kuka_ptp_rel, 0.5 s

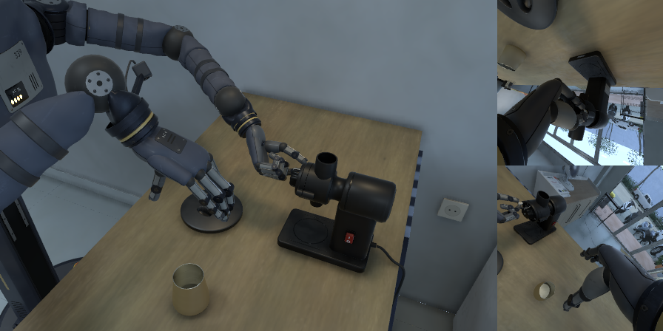R joints 77 53 -54 108 -119 92 -134, 569 -252 287, 0 0 -100, 100 0 0, 96, tips 15 -12 123, 21 106 124, 4 106 125, -13 107 122, -28 104 102. L joints 72 27 -85 81 44 -27 -100, 732 20 164, 97 -24 0, 15 61 78, 2, tips 15 -33 125, 16 -55 126, 6 -44 74, -10 -40 66, -21 -39 59. Torso joints 732. Base. Camera 730 -697 717, -12 78 -61, 99 16 1

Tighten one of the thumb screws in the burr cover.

L: PTP_REL {A1 10.13, A2 -10.86, A3 -15.20, A4 -1.22, A5 -13.65, A6 -30.49, A7 -11.92}
L: GRIP(0.0)
L: SET_thumb({thumb_x -0.1, thumb_y -8.6, thumb_z -2.5})
L: SET_index({index_x 0.8, index_y 6.9, index_z -2.7})
L: SET_middle({middle_x -0.3, middle_y 0.0, middle_z -5.3})
L: SET_ring({ring_x 0.1, ring_y -0.1, ring_z -4.3})
L: SET_little({little_x 0.0, little_y 0.1, little_z -4.5})
